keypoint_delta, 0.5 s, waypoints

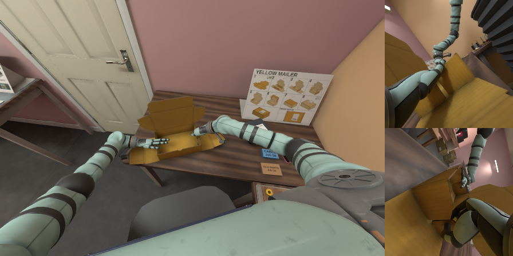R 29 621 399, -18 90 41, -98 -11 -19, 0, tips 14 31 90, 16 43 89, 5 39 51. L -185 651 316, 55 83 -9, -82 52 -23, 24, tips 51 -89 56, 23 -122 80, 3 -129 85. Base. Head -14 52. Camera 1454, 1 81 58, 100 -1 0

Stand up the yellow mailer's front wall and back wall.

R501500500500501499500501499t500498500i500501500m500500501 L501508498493504500501500502t489503512i500500500m500500500 B500500500
